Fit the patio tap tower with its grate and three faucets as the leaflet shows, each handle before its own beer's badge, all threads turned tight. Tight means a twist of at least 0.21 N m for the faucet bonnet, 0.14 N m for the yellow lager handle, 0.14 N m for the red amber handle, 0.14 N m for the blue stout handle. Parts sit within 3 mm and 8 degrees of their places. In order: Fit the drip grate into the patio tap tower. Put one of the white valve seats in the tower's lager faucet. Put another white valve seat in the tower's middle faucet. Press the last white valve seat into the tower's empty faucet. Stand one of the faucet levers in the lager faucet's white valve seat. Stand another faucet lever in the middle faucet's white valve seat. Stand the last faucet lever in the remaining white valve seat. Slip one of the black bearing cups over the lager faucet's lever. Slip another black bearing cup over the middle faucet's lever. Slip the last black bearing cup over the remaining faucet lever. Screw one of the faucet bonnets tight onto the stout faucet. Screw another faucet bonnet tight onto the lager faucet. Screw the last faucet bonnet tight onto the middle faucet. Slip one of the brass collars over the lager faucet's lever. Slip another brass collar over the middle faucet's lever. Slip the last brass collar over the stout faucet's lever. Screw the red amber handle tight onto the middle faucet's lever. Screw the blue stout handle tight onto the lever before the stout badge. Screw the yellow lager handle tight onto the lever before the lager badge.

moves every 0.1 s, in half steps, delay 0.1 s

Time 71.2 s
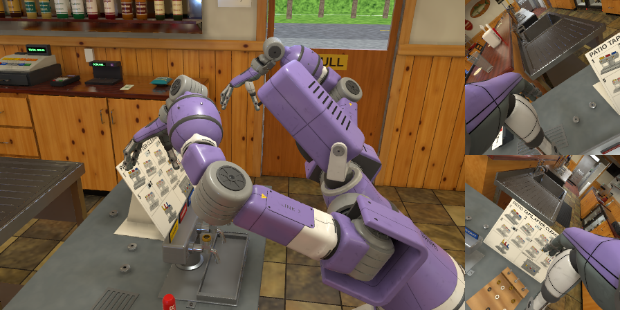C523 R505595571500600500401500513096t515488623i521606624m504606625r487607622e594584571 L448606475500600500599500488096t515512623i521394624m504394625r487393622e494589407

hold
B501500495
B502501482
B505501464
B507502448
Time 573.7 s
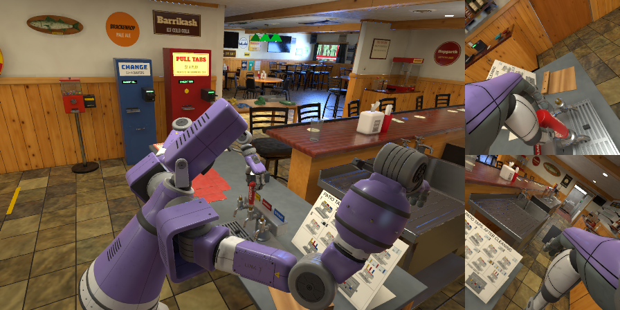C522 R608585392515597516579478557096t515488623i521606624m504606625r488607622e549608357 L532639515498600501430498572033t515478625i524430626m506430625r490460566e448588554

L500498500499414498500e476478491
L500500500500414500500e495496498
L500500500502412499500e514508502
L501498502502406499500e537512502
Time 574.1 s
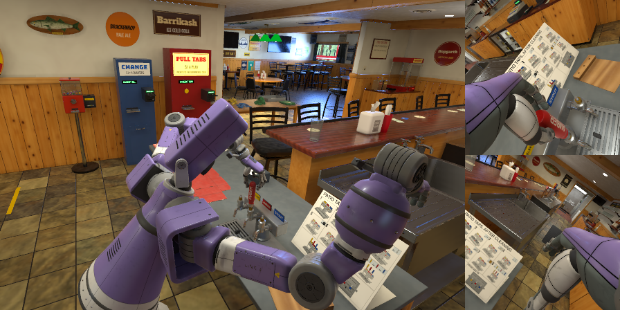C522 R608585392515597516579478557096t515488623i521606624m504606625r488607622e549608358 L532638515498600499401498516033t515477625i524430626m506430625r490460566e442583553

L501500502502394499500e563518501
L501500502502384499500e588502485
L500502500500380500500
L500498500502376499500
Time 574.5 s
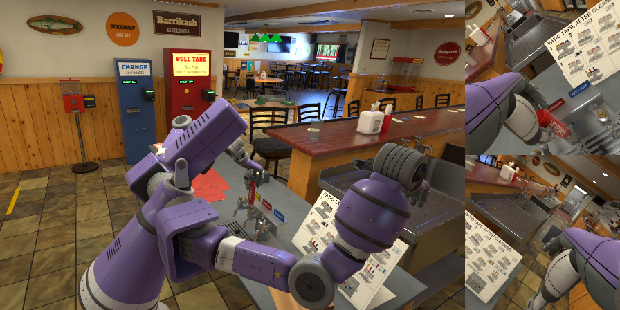C522 R608585392515597516579478557096t515488623i521606624m504606625r488607622e549608357 L532638516499600499415499447033t515477625i524430626m506430625r490460566e453586552

L497500499503374501500e600452430
L497500499501376502500e589458427
L496500500501374502500e580472431
L495500498501376502500e567474432
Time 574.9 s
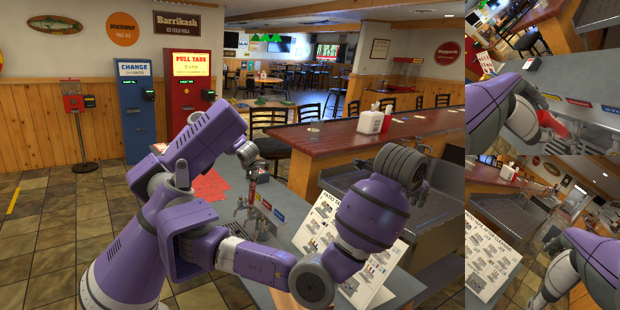C522 R608585392515597516579478557096t515488623i521606624m504606625r488607622e549608358 L532638516501600499486499401033t515477625i524430626m506430625r490460566e472578540

L496502497501376502500e556472431
L498498496501382502500e544482444
L498500496501398502500e532480447
L499500498501424502500e518462436
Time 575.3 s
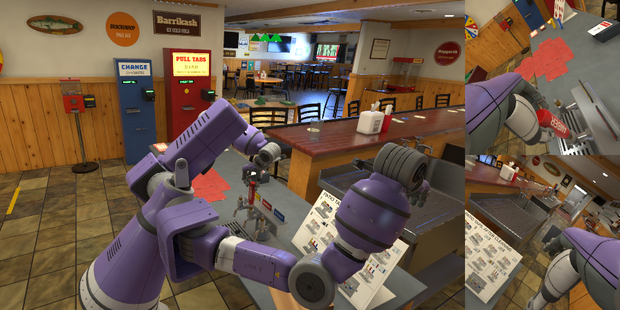C522 R608585392515597516579478557096t515488623i521606624m504606625r488607622e549608357 L531638516501600500566499425033t515477625i524430626m506430625r490460566e483573528

L500498500500460500500e507464450
L500498500499486498500
hold
hold
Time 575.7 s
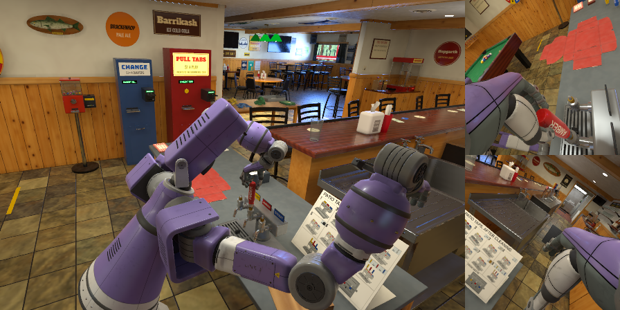C522 R608585392515597516579478557096t515488623i521606624m504606625r488607622e549608357 L531638515501600501588500452033t515477625i524430626m506430625r490460566e486568519

hold
Lt500498500i500502500
L500500500500502500500t500494500i500506500m500504501
hold
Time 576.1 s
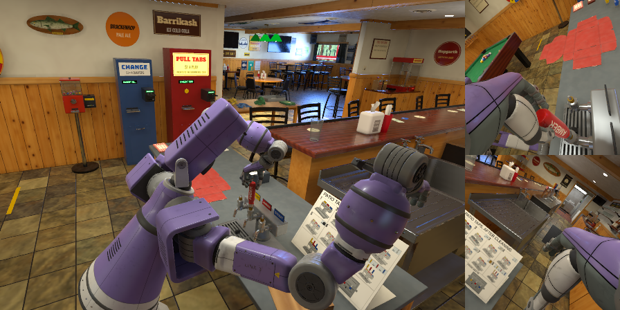C522 R608585392515597516579478557096t515488623i521606624m504606625r488607622e549608357 L531638515501600501588499452032t515477625i524430626m506430625r490460566e486568519

Lt500499500i500506500m500505500
Li500501499m500506499
Lt500500499m500506499
Lm500505500
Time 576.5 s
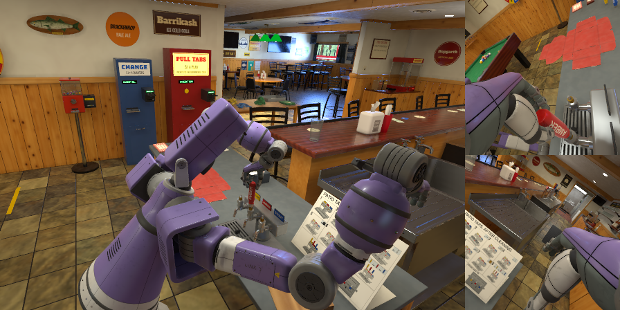C522 R608585392515597516579478557096t515488623i521606624m504606625r488607622e549608357 L531638515501600500588499452026t515476625i524435625m506436625r490460566e486568519

L500500500500506500500t501488497i499506499m500502498r500500499
L500500500500548500500t502481495i499509498m500505497r500500497e488502517
L501500502500594500500t501483497i499507499
L501500502500618500500t501483496i499509498m500507498r500500497e457496540
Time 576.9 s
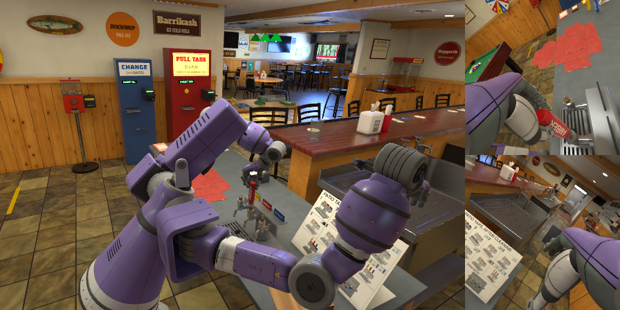C522 R608585392515597516579478557096t515488623i521606624m504606625r488607622e549608357 L531638515501600500575500434023t515474624i524436625m506437625r490460564e485568520

L503500501500622500500t501481495i498510497m499508497r500500497e451510559
L503500501500624500500t501478493i498512496m499509496e442528579
L504500500500624500500t502476492i498513496m499511495r500500497e435546591
L504500500500624500500t502474491i498514495r500499497e428566594
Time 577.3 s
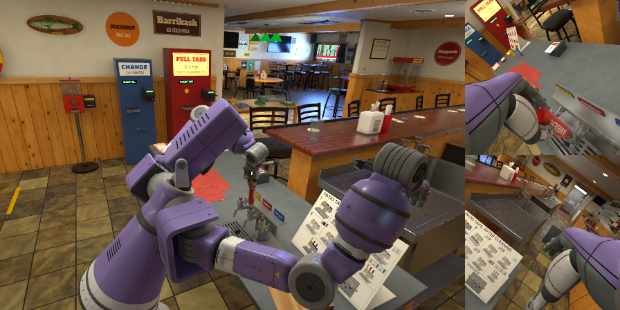C522 R608585392515597516579478557096t515488623i521606624m504606625r488607622e549608358 L531638516500600500498500400022t515473624i524436625m506437625r490460561e475569532

L504500498498624501500e420578592
L504500498498622501500m500512495r500499498e413584582
L504500498499622498500r500499498
L503500496499622498500
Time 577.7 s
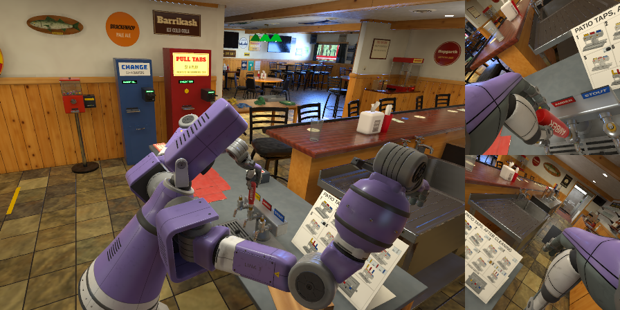C522 R608585392515597516579478557096t515488623i521606624m504606625r488607622e549608357 L532638516499600499423499436022t514473624i524436625m505437625r490459557e459584550

L502500495500616500500e431550531
L502500495498610501500r500498499
L502500495498608501500
L502500495499604498500
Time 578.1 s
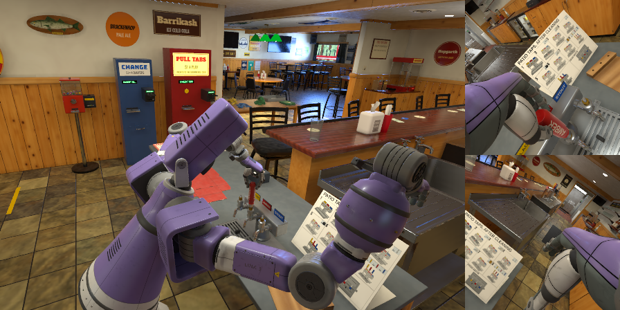C522 R608585392515597516579478557096t515488623i521606624m504606625r488607622e549608357 L532638516499600500401499512022t513473624i524436625m505437625r490457556e445595557

L501500493500608500500e530552508
L499500494498612501500
L499500494499620503500
L499500494499624503500
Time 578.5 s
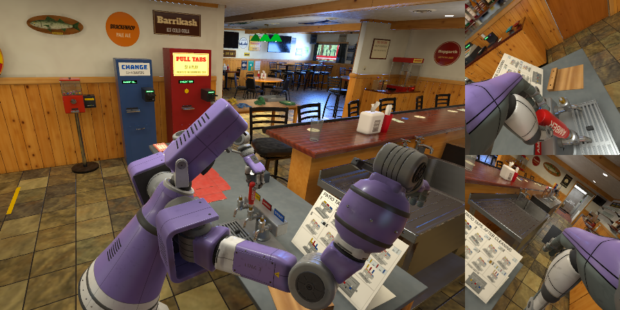C522 R608585392515597516579478557096t515488623i521606624m504606625r488607622e549608357 L532638515500600500436499577022t514474624i524437625m505438625r490456555e449605559

L497500493499628503500
L497500493499626503500e606496458
L496500495501626502500e600484450
L496500495501622502500e590478446
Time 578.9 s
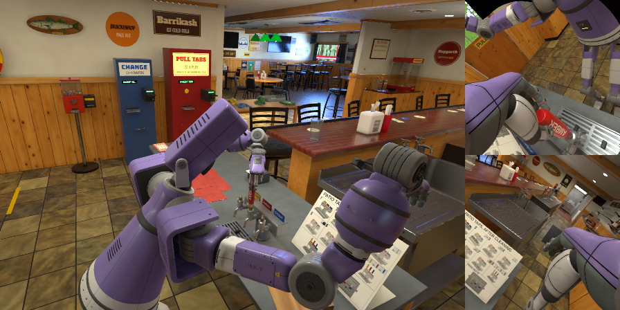C522 R608585392515597516579478557096t515488623i521606624m504606625r488607622e549608357 L532639515500600500519500598022t515474624i524437625m505438625r490456555e468608553

L496500495502614504500e576460446
L496500497504608503500t503473491m500510496e554422441
L496500497504608503500e538390431
L496500500503616501500e530386424
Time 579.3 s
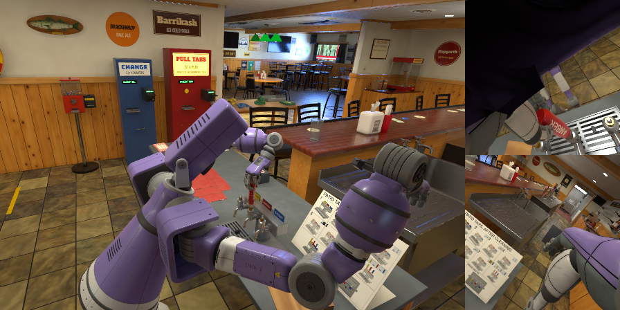C522 R608585392515597516579478557096t515488623i521606624m504606625r488607622e549608358 L531639515501600500583499556022t516474624i524437625m506438625r490456555e483599543

L496498502504610503500e521414432
L496498502504598503500e511444453
L498498501504562503500
L498498501503530501500
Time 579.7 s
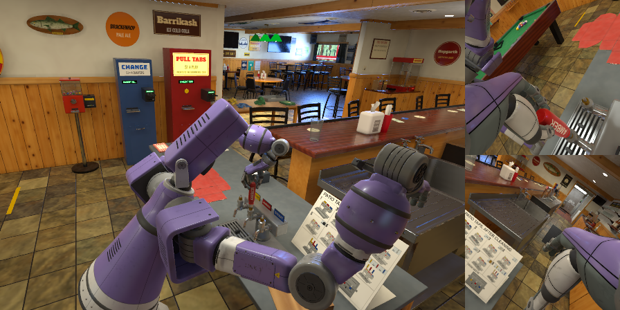C522 R608585392515597516579478557096t515488623i521606624m504606625r488607622e549608357 L531639515501600500599499488022t516474624i524436625m506438625r490456555e487582530

hold
hold
hold
Lt500474491i497514495
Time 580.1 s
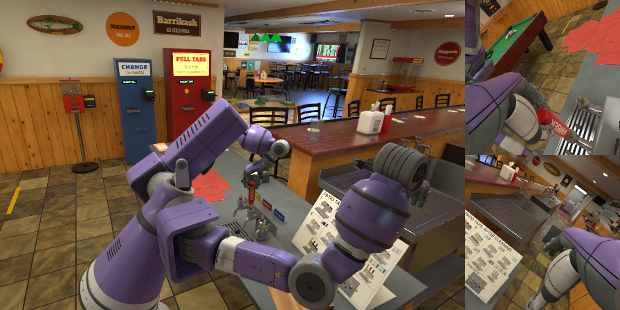C522 R608585392515597516579478557096t515488623i521606624m504606625r488607622e549608358 L531639515501600500598499482022t516474624i524436625m506438625r490456555e488581530

hold
L498498501
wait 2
Lt500482495i499509497m500506497
Lt500496499i500502499m500502499
Lt500501500i500499500m500499500
L498498501t500501500i500499500m500499500
Lt500501500i500498500m500498500
Lt500501500i500497500m500497500
Lt500503499i500495500m500493500r500501502
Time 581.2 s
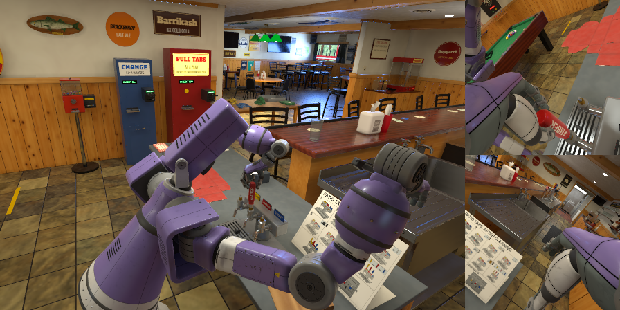C522 R608585392515597516579478557096t515488623i521606624m504606625r488607622e549608358 L531638515501600501598499482028t516477625i524434625m505436625r490456555e487580530

Lt500502499r500503506
Lt499500500m501496500r500503506
Lt500498500r500502506
L500500500500486500500r500500505
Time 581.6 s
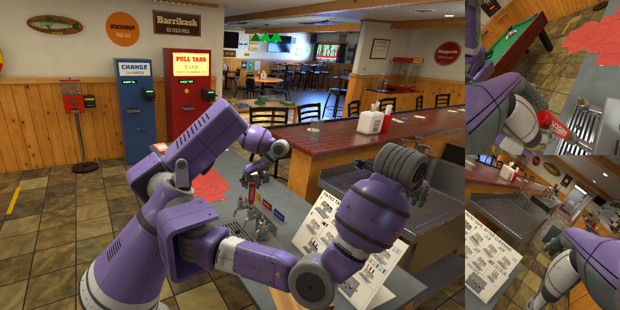C522 R608585392515597516579478557096t515488623i521606624m504606625r488607622e549608358 L531638515501600501598499482035t515479624i524430625m506430625r490459561e487580530

L499500498500442500500r500500504e498504505
L499500498500400500500t500499500
L502500499500380500500
L502502499500376500500e459524553
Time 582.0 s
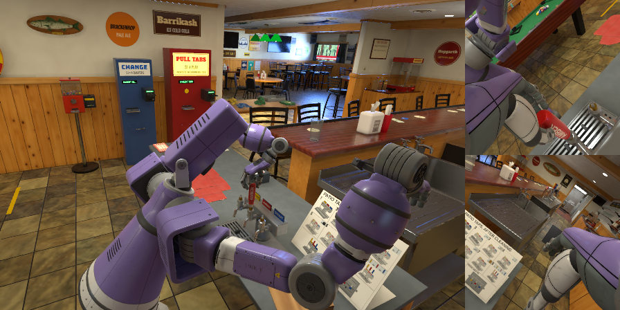C522 R608585392515597516579478557096t515488623i521606624m504606625r488607622e549608358 L531638515501600501596499528034t515478624i524430625m506430625r490460566e487581531

L502500499500374500500e441534568
L500500500497374499500e423540576
L500500500497372499500t500498500e406542576
L500498500499374498500
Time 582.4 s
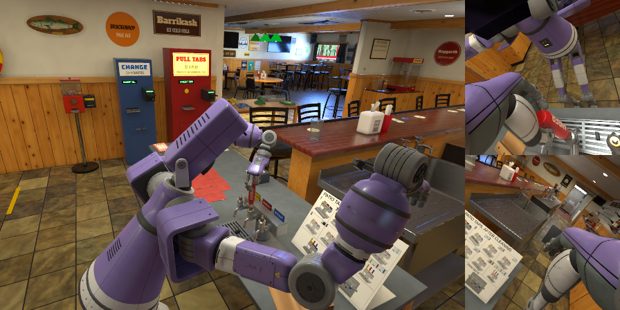C522 R608585392515597516579478557096t515488623i521606624m504606625r488607622e549608357 L531639515499600502540499592034t515478624i524430625m506430625r490460566e476588543

L502498499499376498500e395518550
L502498499499376498500
L503498501499378498500
L503498501498384496500e416468505
